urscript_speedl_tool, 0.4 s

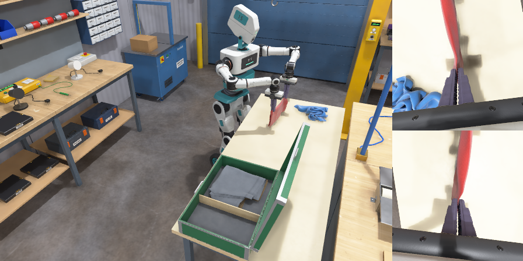R 543 1157 1919, 7 99 7, 81 -2 -58, 4. L 685 1158 2119, -6 99 -12, -81 2 58, 4. Base. Camera 1319, -2 57 82, 100 4 0

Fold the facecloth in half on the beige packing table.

speedl(in_tool([-0.067, 0.081, -0.006, -0.01, -0.02, -0.14]), a=5) # right
rq_move(255) # right
speedl(in_tool([0.062, -0.040, 0.011, 0.02, -0.01, -0.16]), a=5) # left
rq_move(247) # left
set_base([0.000, 0.000, 0.000])
